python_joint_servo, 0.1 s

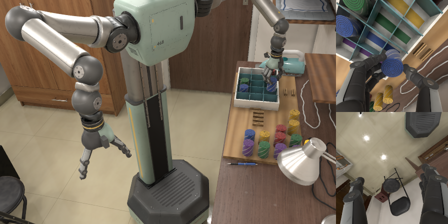R joints -12 119 3 105 -72 24 23, 420 -523 1187, 0 0 -100, 0 100 0, 126, tips 0 -75 145, 23 74 147, 0 74 147, -23 74 147. L joints 71 97 -110 100 -51 -4 -23, 279 597 910, 1 0 -100, 40 92 0, 44, tips 0 32 144, 23 -21 146, 0 -30 146, -23 -19 147. Torso joints 886. Base. Camera 1081 -758 1880, -63 47 -61, 64 76 -7
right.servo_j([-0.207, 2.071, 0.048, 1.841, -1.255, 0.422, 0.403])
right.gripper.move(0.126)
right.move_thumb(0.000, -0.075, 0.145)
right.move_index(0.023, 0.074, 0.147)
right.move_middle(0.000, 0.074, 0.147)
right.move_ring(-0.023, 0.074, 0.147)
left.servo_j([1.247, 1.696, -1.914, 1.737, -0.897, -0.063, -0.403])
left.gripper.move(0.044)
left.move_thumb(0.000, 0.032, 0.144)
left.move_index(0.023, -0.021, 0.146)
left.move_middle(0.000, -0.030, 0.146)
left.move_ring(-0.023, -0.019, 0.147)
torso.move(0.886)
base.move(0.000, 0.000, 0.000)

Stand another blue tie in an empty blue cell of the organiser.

right.servo_j([-0.209, 2.071, 0.049, 1.840, -1.254, 0.422, 0.403])
left.servo_j([1.219, 1.664, -1.944, 1.709, -0.839, -0.060, -0.399])
left.gripper.move(0.029)
left.move_thumb(0.000, 0.016, 0.140)
left.move_index(0.023, -0.013, 0.144)
left.move_middle(0.000, -0.021, 0.144)
left.move_ring(-0.023, -0.009, 0.144)
